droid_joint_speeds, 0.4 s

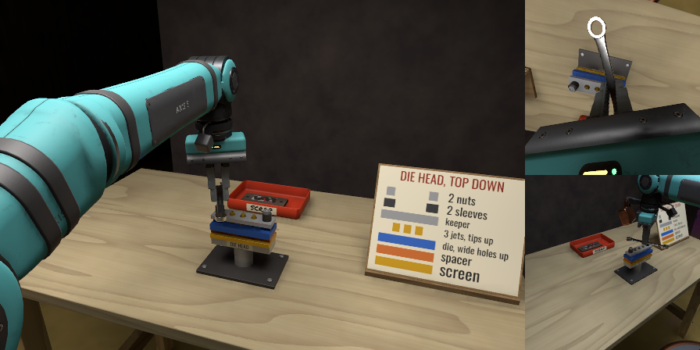R joints 21 -18 106 -2 92 -21, 437 -148 198, -1 -3 -100, -1 100 -3, 13. Base. Camera -254 -149 519, 92 -11 -38, -12 -99 0

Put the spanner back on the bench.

[-0.43, 0.23, -0.08, 0.00, -0.16, -0.34, 1.00, 0.000, 0.000, 0.000]
